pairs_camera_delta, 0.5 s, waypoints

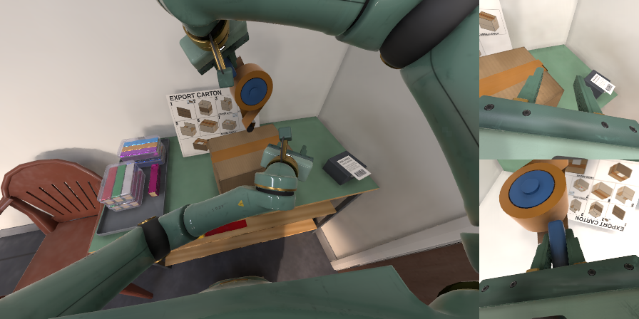R -30 -222 379, 14 -10 98, -84 51 17, 22. L 154 -38 463, 42 -45 78, 90 34 -29, 50. Base. Head -7 50. Camera 630, 0 -64 -77

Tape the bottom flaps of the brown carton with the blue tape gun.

R: position x=-1 y=+0 z=-1 rotation rx=+0.2 ry=+0.6 rz=-0.5 grip=-22 | L: position x=-1 y=+0 z=+0 rotation rx=+0.1 ry=+0.3 rz=+0.1 | base forward=+43 left=-101 turn_left=-1.3 | head pan=+0.2 tilt=+0.0
